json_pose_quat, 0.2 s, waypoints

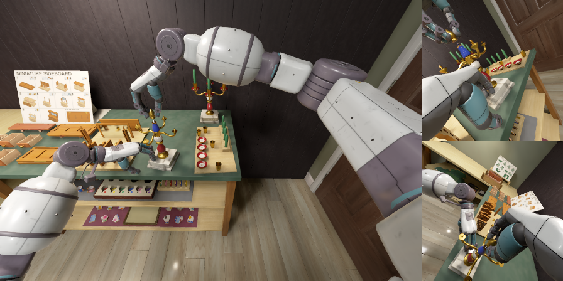R 795 -47 267, 0 0 -100, 51 86 0, 15, tips 21 40 153, 34 76 155, 9 75 154. L 769 41 43, 13 -34 -93, -29 88 -36, 61, tips 22 -17 153, 30 -99 155, 6 -99 154. Base. Head -24 40. Camera 216 -35 565, 71 -32 -63, -41 -91 0
{"right": {"position": [0.795, -0.047, 0.267], "rotation": [0.000, 0.267, 0.964, 0.001], "gripper": 0.015, "thumb": [0.021, 0.040, 0.153], "index": [0.034, 0.076, 0.155], "middle": [0.009, 0.075, 0.154]}, "left": {"position": [0.769, 0.041, 0.043], "rotation": [0.036, -0.159, 0.970, -0.180], "gripper": 0.061, "thumb": [0.022, -0.017, 0.153], "index": [0.030, -0.099, 0.155], "middle": [0.006, -0.099, 0.154]}, "base": [0.000, 0.000, 0.000], "head": [-0.422, 0.690]}

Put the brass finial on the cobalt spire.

{"right": {"position": [0.797, -0.048, 0.259], "rotation": [-0.001, 0.267, 0.964, 0.001], "gripper": 0.001, "thumb": [0.022, 0.052, 0.150], "index": [0.032, 0.069, 0.153], "middle": [0.008, 0.070, 0.152]}, "left": {"position": [0.769, 0.041, 0.026], "rotation": [0.025, -0.160, 0.974, -0.161], "gripper": 0.058, "middle": [0.006, -0.093, 0.156]}}
